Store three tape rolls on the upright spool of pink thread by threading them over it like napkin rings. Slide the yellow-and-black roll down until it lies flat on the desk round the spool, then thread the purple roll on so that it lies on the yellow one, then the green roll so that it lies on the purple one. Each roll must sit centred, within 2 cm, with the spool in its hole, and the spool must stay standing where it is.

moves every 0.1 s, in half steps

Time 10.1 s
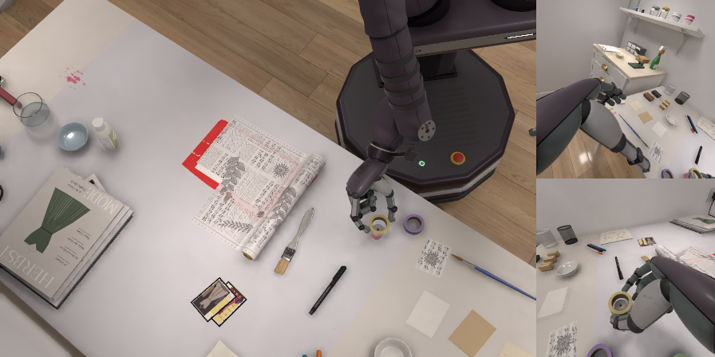C564 R538852388526575440408500461028t515510640i515570641m507535577r491532568l478532561e532731468 L624801401431558457447501585114t515524637i521391641m504391641r487390636l472389618e667709511

hold
R498500499
R497500495
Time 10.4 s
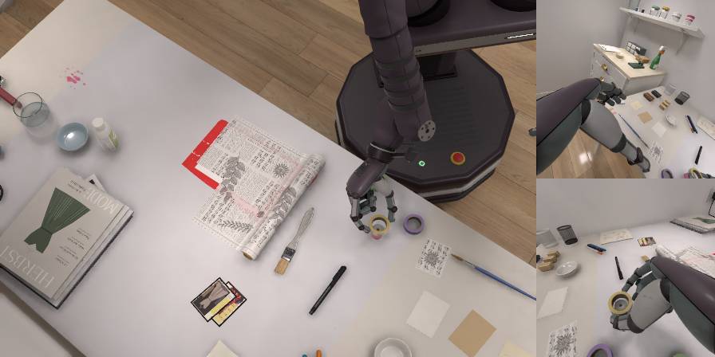C564 R538852387526575440408500461028t515510640i515570641m507535577r491532568l478532561e532731468 L624801401431558457447501585114t515524637i521391641m504391641r487390636l472389618e667709511

R497502495
R498504496
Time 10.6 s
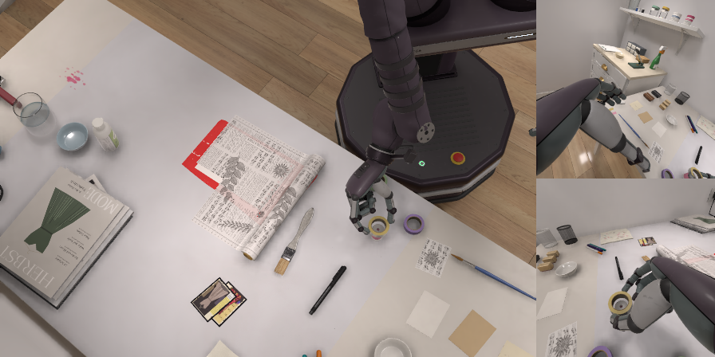C564 R537853387526575440408500461028t515510640i515570641m507535577r491532568l478532561e532731467 L624801401431558457447501585114t515524637i521391641m504391641r487390636l472389618e667709511

R500506500
R502510501
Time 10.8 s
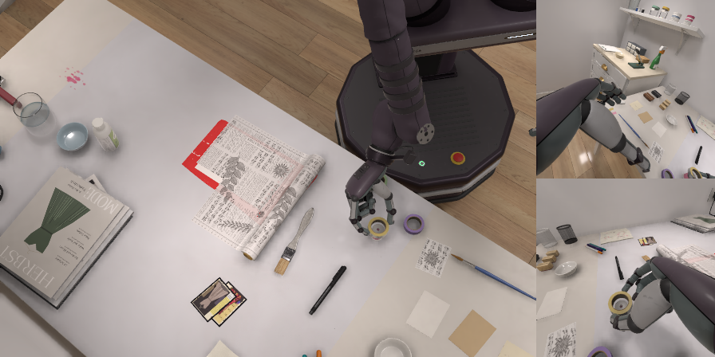C564 R537853387526575440408500461028t515510640i515570641m507535577r491532568l478532561e532732467 L624801401431558457447501585114t515524637i521391641m504391641r487390636l472389618e667709511

R502516501
R502520501
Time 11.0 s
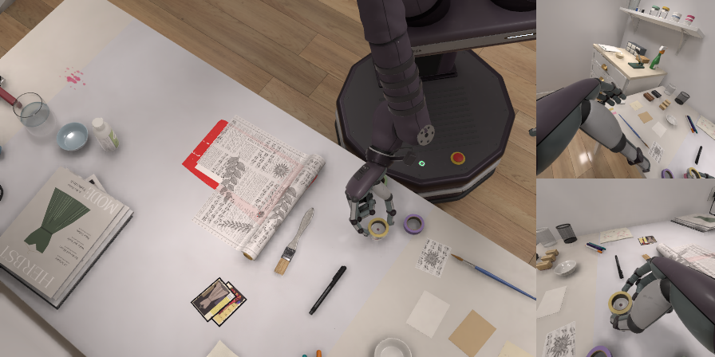C564 R537855387526575440408500461028t515510640i515570641m507535577r491532568l478532561e532733466 L624801401431558457447501585114t515524637i521391641m504391641r487390636l472389618e667709511

R500524503
R500526503
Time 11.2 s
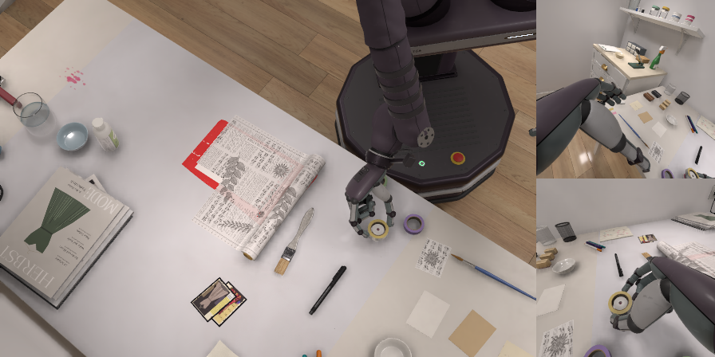C564 R537857387526575440408500461028t515510640i515570641m507535577r491532568l478532561e532735465 L624801401431558457447501585114t515524637i521391641m504391641r487390636l472389618e667709511

R500528503
R502528501
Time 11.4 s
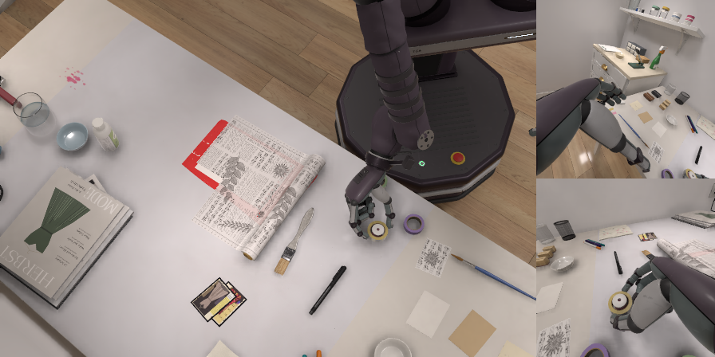C564 R537860387526575440408500461028t515510640i515570641m507535577r491532568l478532561e532737463 L624801401431558457447501585114t515524637i521391641m504391641r487390636l472389618e667709511

R502524501
R500524503
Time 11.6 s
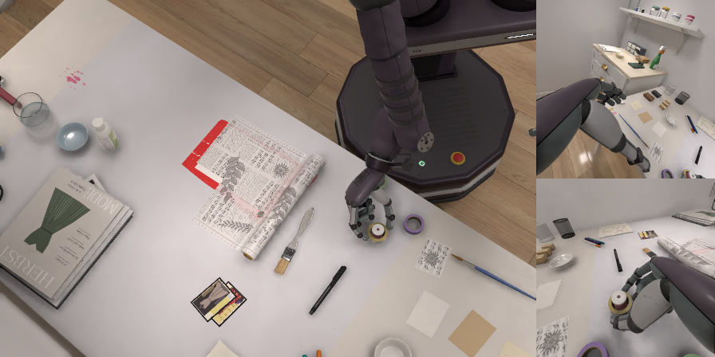C564 R538862387526575440408500461028t515510640i515570641m507535577r491532568l478532561e532739461 L624801401431558457447501585114t515524637i521391641m504391641r487390636l472389618e667709511

R499518502
R499514502
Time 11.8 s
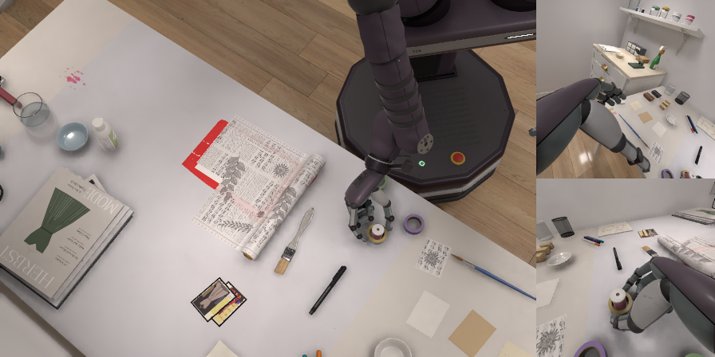C564 R537864387526575440408500461028t515510640i515570641m507535577r491532568l478532561e532740460 L624801401431558457447501585114t515524637i521391641m504391641r487390636l472389618e667709511

hold
R502502501
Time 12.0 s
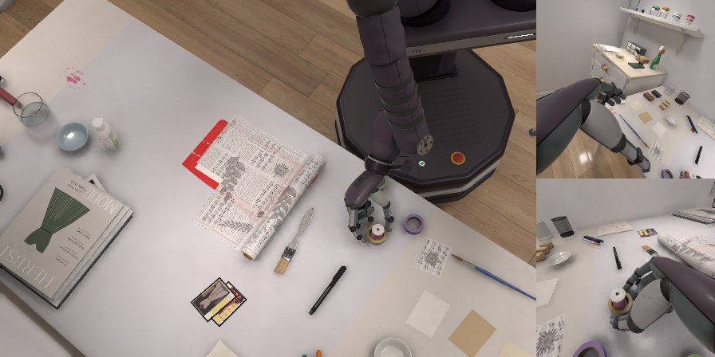C564 R537865387526575440408500461028t515510640i515570641m507535577r491532568l478532561e532741460 L624801401431558457447501585114t515524637i521391641m504391641r487390636l472389618e667709511

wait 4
Rt500501500i500499500
Rt500499500i500501500
Rt500496500i500504500
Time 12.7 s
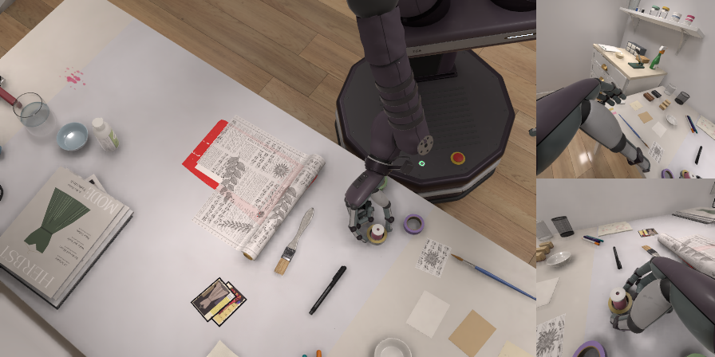C564 R537865387526575440408500461028t515510640i515570641m507535577r491532568l478532561e532741459 L624801401431558457447501585114t515524637i521391641m504391641r487390636l472389618e667709511

Rt500495500i500504500
Rt500498500i500505500m500500501
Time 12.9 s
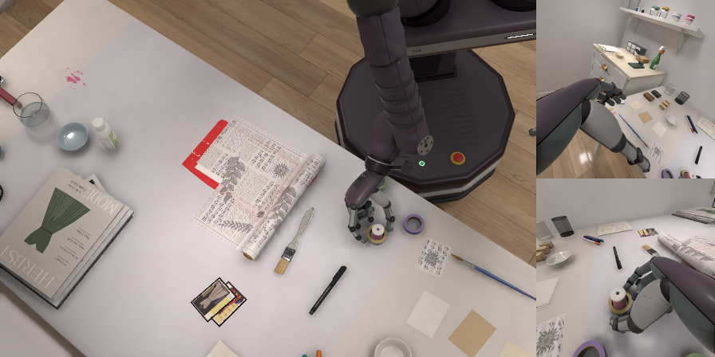C564 R537865387526575440408500461033t515506640i515573641m507535577r491532568l478532561e532741459 L624801401431558457447501585114t515524637i521391641m504391641r487390636l472389618e667709511

R500494503t500497500i500507500m500500502r500500501l500499501
R503476502500502500500t500495500i500509500r500500502l500499502
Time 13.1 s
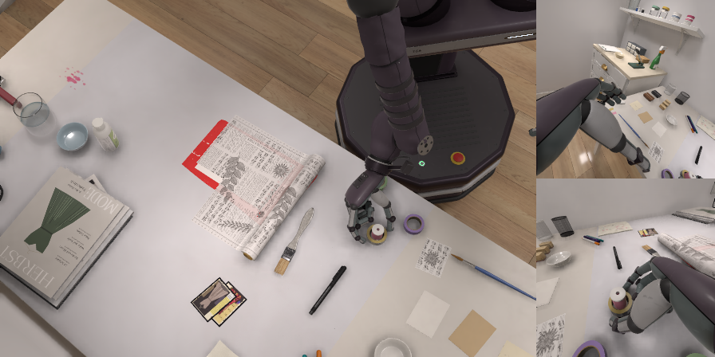C564 R537865387526575440408500461036t515505640i515577641m507535578r491532568l478532561e532741459 L624801401431558457447501585114t515524637i521391641m504391641r487390636l472389618e667709511

R505452504500506500500
R514426508500512500500m500500501
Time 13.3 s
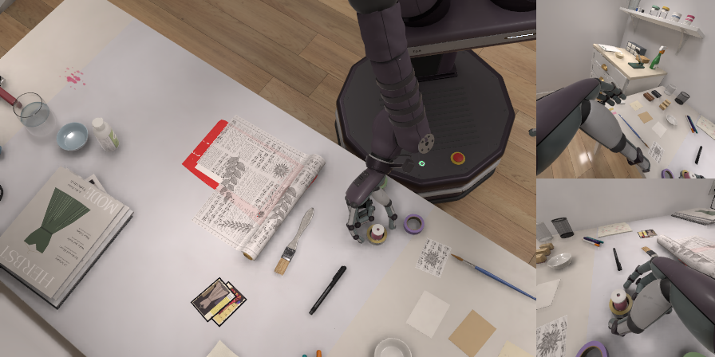C564 R538862387525575439408500462042t515501640i515583641m507535579r491532569l478531562e533739461 L624801401431558457447501585114t515524637i521391641m504391641r487390636l472389618e667709511

R529414515503520500500
R560430530503526500500
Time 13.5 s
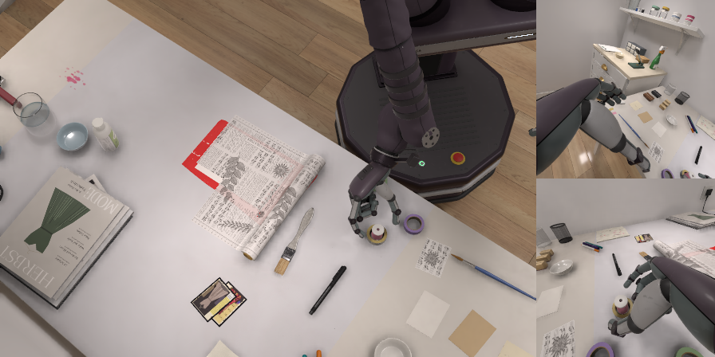C564 R539854388522576438406500467043t515501640i515583641m507535579r491532570l478531562e534733465 L624801401431558457447501585114t515524637i521391641m504391641r487390636l472389618e667709511

R588460544504530501500
R598494550504532501500
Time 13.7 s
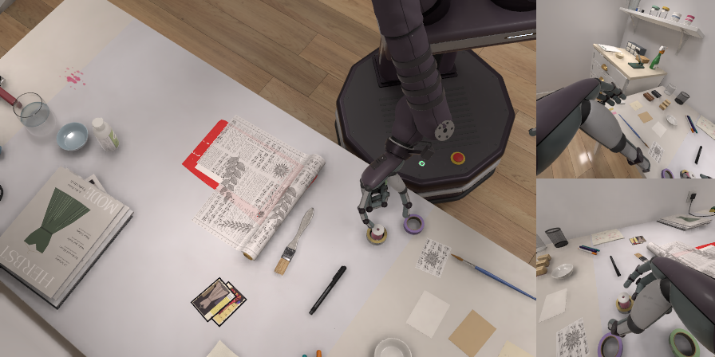C564 R546850391516576437403501476043t515501640i515583641m507535580r491532570l478531562e538730467 L624801401431558457447501585114t515524637i521391641m504391641r487390636l472389618e667709511

R592514548504532501500 L502498501
R571522536504530501500
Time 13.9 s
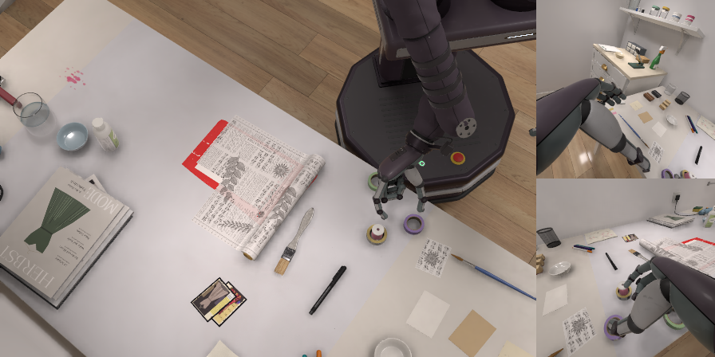C564 R554851395510577437401500485043t515501640i515583641m507535580r491532570l478531562e544731464 L624801401431558457447501585114t515524637i521391641m504391641r487390636l472389618e667709511

R551520525502524501500
R529514515502516501500
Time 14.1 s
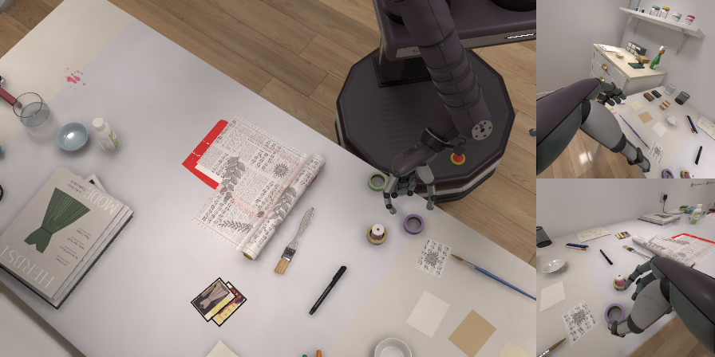C564 R559853397504577437400500494043t515501640i515583641m507535580r491532570l478531562e548734462 L624801401431558457447501585114t515524637i521391641m504391641r487390636l472389618e667709511

R515508510
R506502505
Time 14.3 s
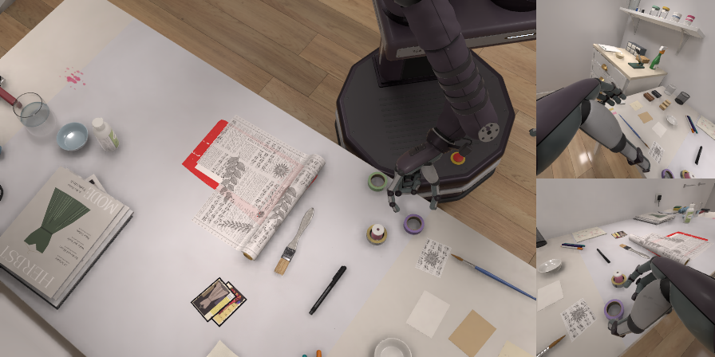C564 R560854398502578437400500497043t515501640i515583641m507535580r491532570l478531562e550735460 L624801401431558457447501585114t515524637i521391641m504391641r487390636l472389618e667709511

hold
hold
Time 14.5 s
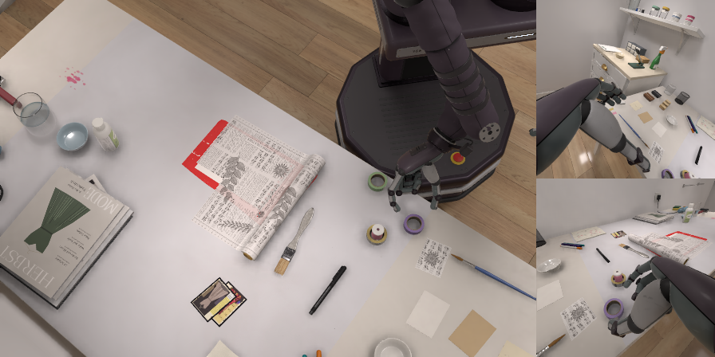C564 R560854398502578437400500497043t515501640i515583641m507535580r491532570l478531562e550735460 L624801401431558457447501585114t515524637i521391641m504391641r487390636l472389618e667708511

hold
hold
R500510490t500504500i500497500
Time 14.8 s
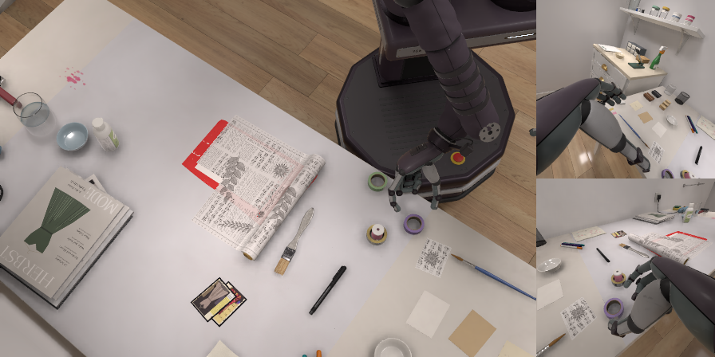C564 R561854398502578437400500497043t515501640i515583641m507535580r491532570l478531562e550735460 L624801401431558457447501585114t515524637i521391641m504391641r487390636l472389618e667709511

R501522480t500505500i500496499m500500498r500500498l500501498
R498534473t500502500i500498500m500500501r500500501l500501500
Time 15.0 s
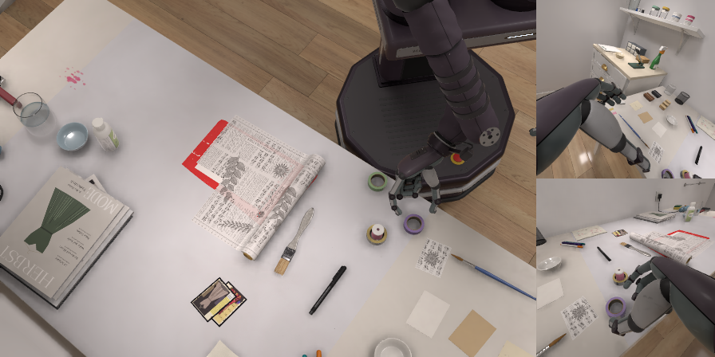C564 R561856396502578437400500497038t515505640i515580640m507535579r491532569l478532561e551737459 L624801401431558457447501585114t515524637i521391641m504391641r487390636l472389618e667709511

R498536473t500502500i500498500m500500498r500500499l500500499
R498536483t500498500i500498500m500500501r500500501l500499501
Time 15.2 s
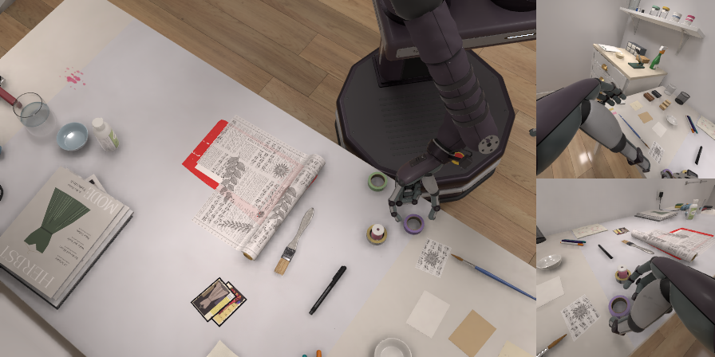C564 R561860394502578437400500497037t515505640i515580641m507535578r491532569l478532561e551740457 L624801401431558457447501585114t515524637i521391641m504391641r487390636l472389618e667709511

R499532492t501500500i500496500m500500498r500500498l500500499
R500524497t500507500i500495500m500500502r500500501l500500501
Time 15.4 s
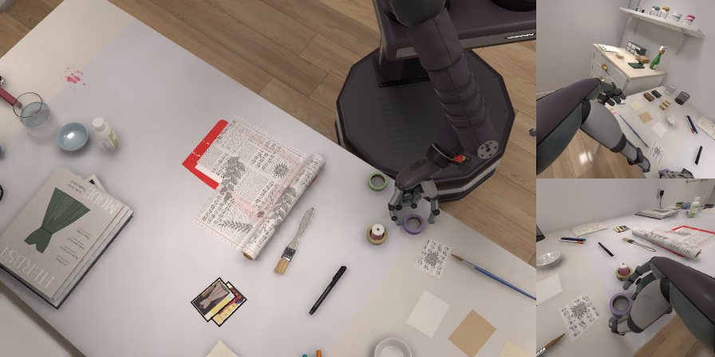C564 R560862393502578437400500497037t515504640i515578641m507535579r491532569l478532562e552742455 L624801401431558457447501585114t515524637i521391641m504391641r487390636l472389618e667709511

R500516500t500509500i500495500
R500508503t500503500i500495500
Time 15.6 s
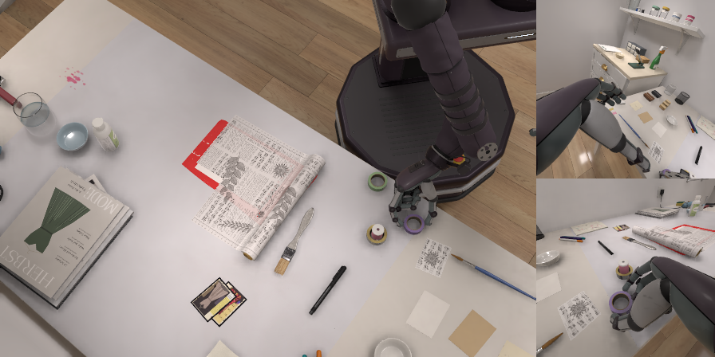C564 R560864393502578437400500497029t515510640i515574641m507535580r491532570l478532562e553744454 L624801401431558457447501585114t515524637i521391641m504391641r487390636l472389618e667708511

R500504503i500496500e494508495
Rt500499500
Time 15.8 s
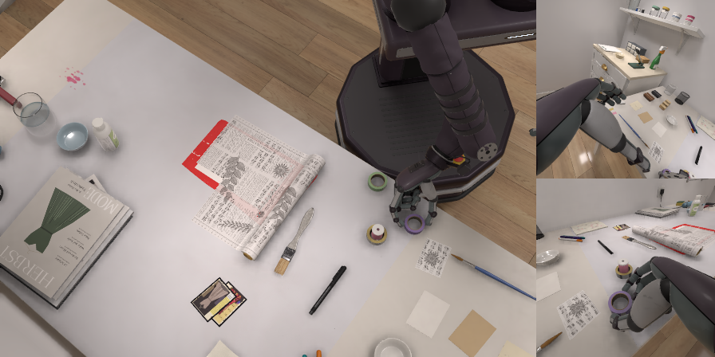C564 R561865393502578437400500497028t515510640i515571641m507535580r491532570l478532562e553744454 L624801401431558457447501585114t515524637i521391641m504391641r487390636l472389618e667708511

Rt500502500
Rt500504500
Rt500502499i500496499m500500498r500500499l500500499
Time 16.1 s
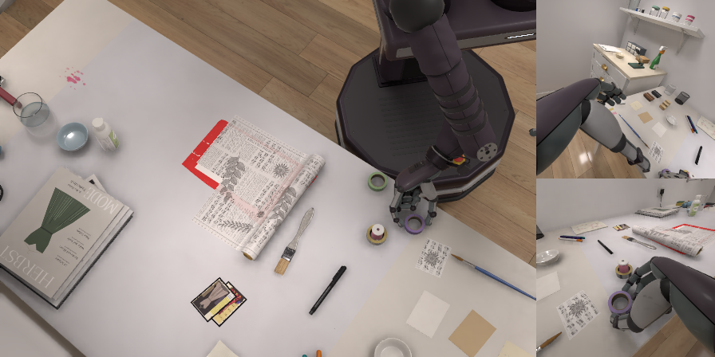C564 R561865393502578437400500497027t515511640i515571641m507535580r491532570l478532562e552745453 L624801401431558457447501585114t515524637i521391641m504391641r487390636l472389618e667708511

Rm500500496r500500497l500500497
R499496502m500500496r500500496
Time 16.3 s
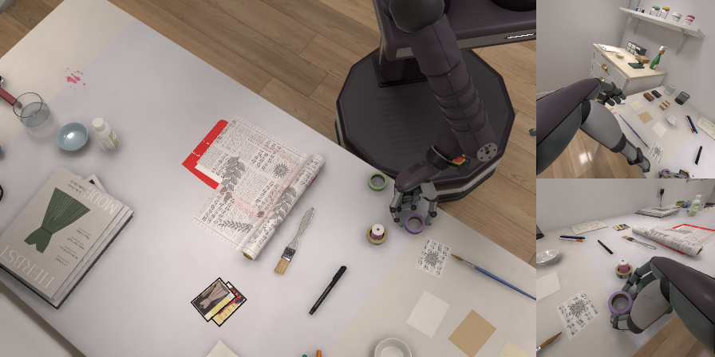C564 R561865393502578437400500497027t515510639i515570640m507535578r491532569l478532561e552745453 L624801401431558457447501585114t515524637i521391641m504391641r487390636l472389618e667708511

R499482502500496500500t500502500m500500497l500501498
R497462500500492500500t500501500
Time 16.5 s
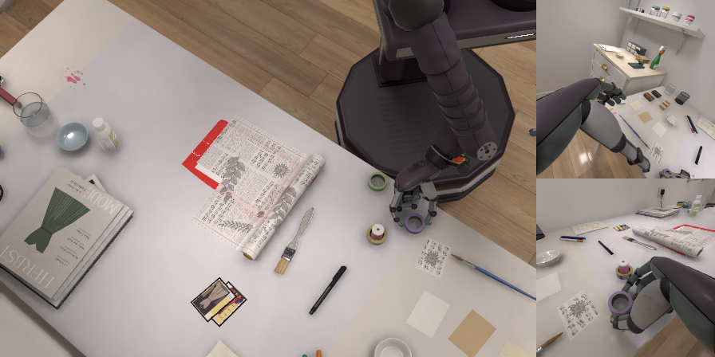C564 R560864393502578437400500496027t515511639i515570640m507535576r491532566l478532559e552744454 L624801401431558457447501585114t515524637i521391641m504391641r487390636l472389618e667708511

R492434501500482500500i501498500
R480416497500474500500r500500501
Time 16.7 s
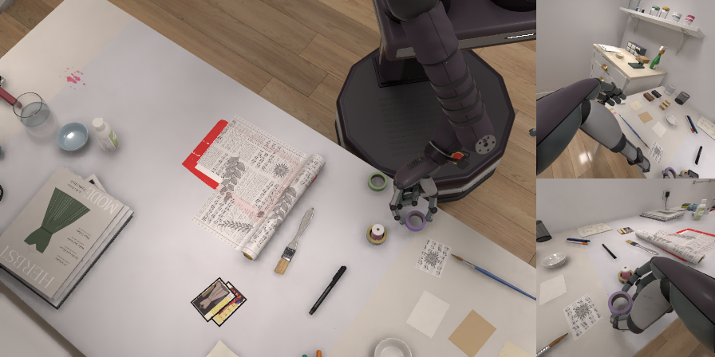C564 R560857393506578438401500490027t515510639i515570640m507535575r491532566l478533559e550740457 L624801401431558457447501585114t515524637i521391641m504391641r487390636l472389618e667708511

R447422489500466500500i500499500m500500501
R415444479498462499500l500499501
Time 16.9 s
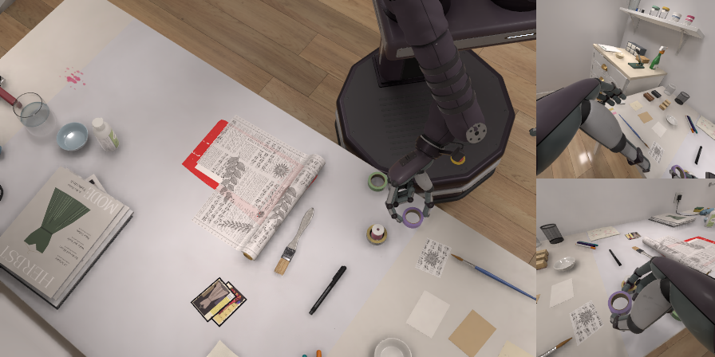C564 R555851391513578439402500479027t515510639i515570641m507535576r491532567l478533559e545733463 L624801401431558457448501585114t515524637i521391641m504391641r487390636l472389618e667708511

R397476475498460499500t500501500
R401502477500462500500m500500501
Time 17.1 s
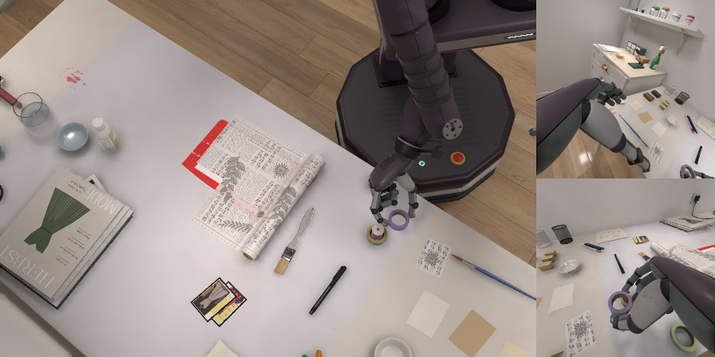C564 R547849389521578440405500468027t515510639i515570641m507535576r491532567l478532560e538729467 L624801401431558457448501585114t515524637i521391641m504391641r487390636l472389618e667708511

R423514485500466500500r500500501
R449518490500472500500
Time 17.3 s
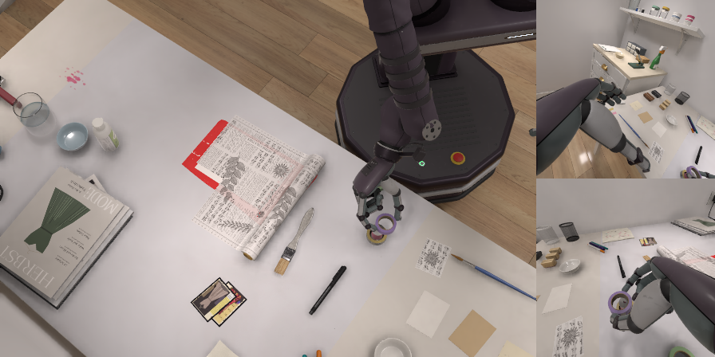C564 R540851387527578443409500458027t515510639i515570641m507535577r491532567l478532560e533729469 L624801401431558457447501585114t515524637i521391641m504391641r487390636l472389618e667709511

R472512496
R486506499500492500500
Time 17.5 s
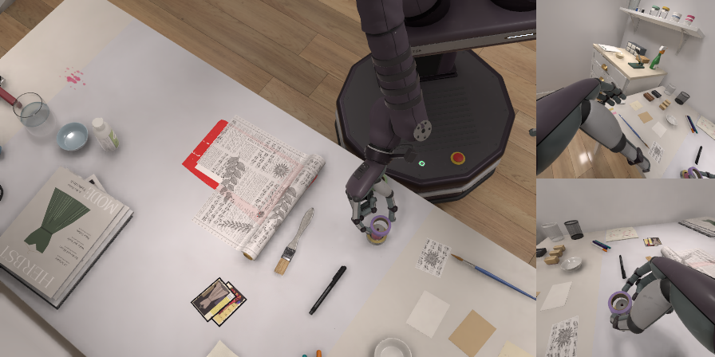C564 R538852387529578444411500454027t515510639i515570641m507535577r491532568l478532560e531730469 L624801401431558457447501585114t515524637i521391641m504391641r487390636l472389618e667708511

hold
hold
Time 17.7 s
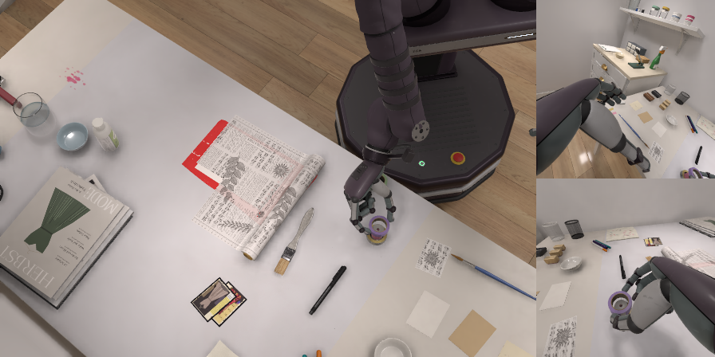C564 R538852387530578445412500453027t515510639i515570641m507535577r491532568l478532560e530730469 L624801401431558457447501585114t515524637i521391641m504391641r487390636l472389618e667708511

R500498500
hold
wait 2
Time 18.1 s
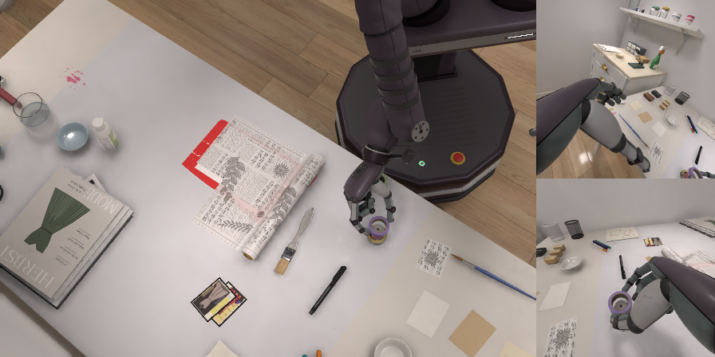C564 R538852387530578445412500453027t515510639i515570641m507535577r491532568l478532560e530730469 L624801401431558457447501585114t515524637i521391641m504391641r487390636l472389618e667708511

hold
R500500500
R500504500
R500508500
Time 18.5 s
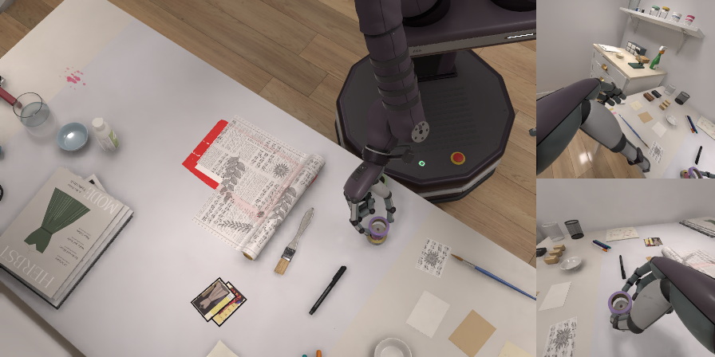C564 R538852387530578445412500453027t515510639i515570641m507535577r491532568l478532560e530731469 L624801401431558457447501585114t515524637i521391641m504391641r487390636l472389618e667708511

R500510500
R500514500
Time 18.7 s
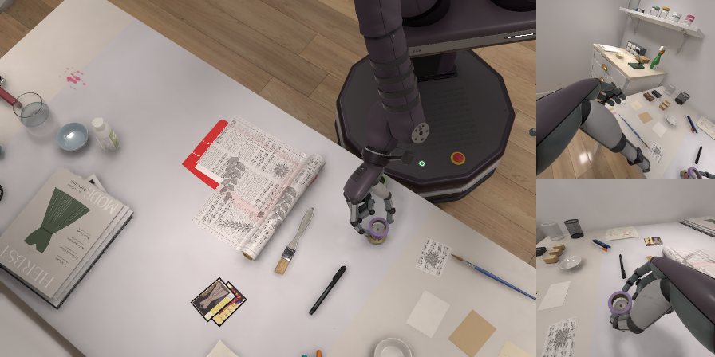C564 R537853386530578445412500453027t515510639i515570641m507535577r491532568l478532560e530731468 L624801401431558457447501585114t515524637i521391641m504391641r487390636l472389618e667708511

R500518503
R500522503
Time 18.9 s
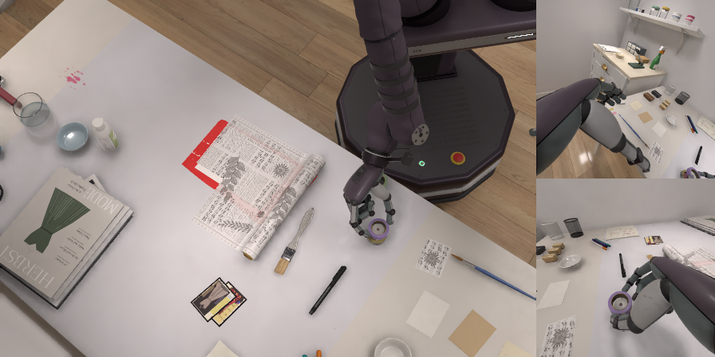C564 R538855386530578445412500453027t515510639i515570641m507535577r491532568l478532560e530733467 L624801401431558457447501585114t515524637i521391641m504391641r487390636l472389618e667708511

R500522503
R500522503
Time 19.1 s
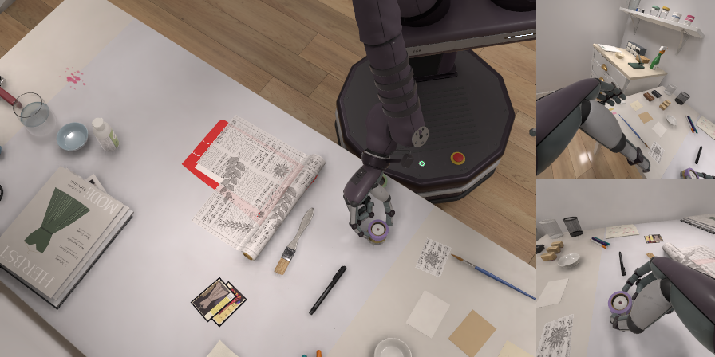C564 R537857386530578445412500453027t515510639i515570641m507535577r491532568l478532560e530734466 L624801401431558457447501585114t515524637i521391641m504391641r487390636l472389618e667708511

R502520501
R502516501
